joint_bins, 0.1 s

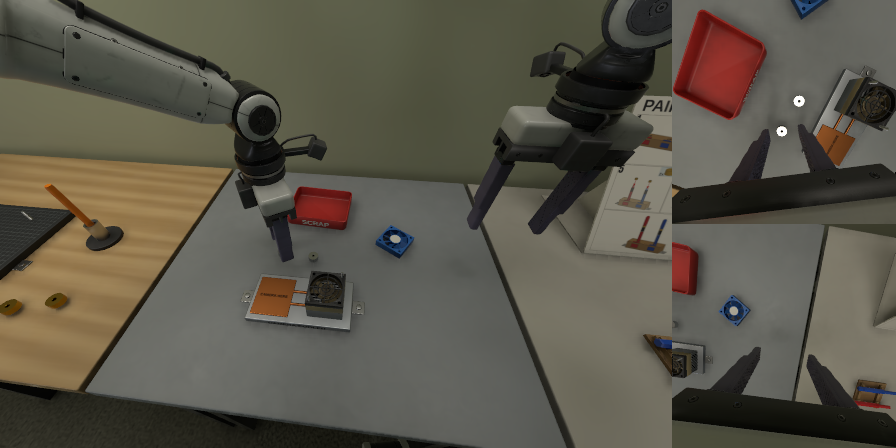R joints 110 61 -91 110 105 -102 61, 408 -292 147, 0 0 -100, -18 -98 0, 84. L joints 125 10 -136 90 131 -58 165, 479 77 40, 0 0 -100, -93 -37 0, 51. Torso joints 258. Base. Head -4 46. Camera 151 -6 428, 69 -5 -72, -7 -100 0

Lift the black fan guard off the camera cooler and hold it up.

128 128 128 128 128 128 128 167 136 127 133 135 131 125 120 126 128 128 128 128 128 128
